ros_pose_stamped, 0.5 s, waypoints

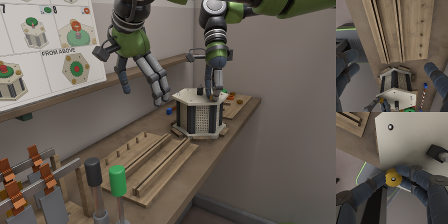R 416 153 139, 2 -4 -100, 62 -79 4, 15, tips 0 -16 144, 12 14 145, -12 17 147. L 475 403 202, -3 -21 -98, 99 -14 0, 99, tips 0 59 146, 12 -58 147, -12 -57 147. Base. Camera 134 777 351, 55 -75 -36, -81 -58 -3
right_pose: {position: {x: 0.4159, y: 0.1532, z: 0.1388}, orientation: {x: 0.945, y: 0.326, z: 0.004, w: 0.022}}
right_gripper: {position: 0.0148}
right_thumb: {thumb_x: 0.0000, thumb_y: -0.0161, thumb_z: 0.1439}
right_index: {index_x: 0.0115, index_y: 0.0142, index_z: 0.1454}
right_middle: {middle_x: -0.0115, middle_y: 0.0175, middle_z: 0.1467}
left_pose: {position: {x: 0.4752, y: 0.4025, z: 0.2016}, orientation: {x: 0.752, y: 0.651, z: -0.081, w: 0.069}}
left_gripper: {position: 0.0992}
left_thumb: {thumb_x: 0.0000, thumb_y: 0.0587, thumb_z: 0.1457}
left_index: {index_x: 0.0115, index_y: -0.0576, index_z: 0.1466}
left_middle: {middle_x: -0.0115, middle_y: -0.0575, middle_z: 0.1469}
base: {forward: 0.0000, left: 0.0000, turn_left: 0.000}

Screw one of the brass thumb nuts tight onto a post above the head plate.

right_pose: {position: {x: 0.4169, y: 0.1519, z: 0.1388}, orientation: {x: 0.970, y: -0.242, z: -0.005, w: 0.014}}
right_gripper: {position: 0.0010}
right_thumb: {thumb_x: 0.0000, thumb_y: 0.0092, thumb_z: 0.1306}
right_index: {index_x: 0.0115, index_y: -0.0052, index_z: 0.1367}
right_middle: {middle_x: -0.0115, middle_y: -0.0077, middle_z: 0.1353}
left_pose: {position: {x: 0.4749, y: 0.4023, z: 0.2019}, orientation: {x: 0.754, y: 0.649, z: -0.078, w: 0.069}}
left_gripper: {position: 0.0997}
left_thumb: {thumb_x: 0.0000, thumb_y: 0.0589, thumb_z: 0.1457}
left_index: {index_x: 0.0115, index_y: -0.0580, index_z: 0.1465}
left_middle: {middle_x: -0.0115, middle_y: -0.0577, middle_z: 0.1468}
base: {forward: -0.0002, left: 0.0003, turn_left: 0.000}
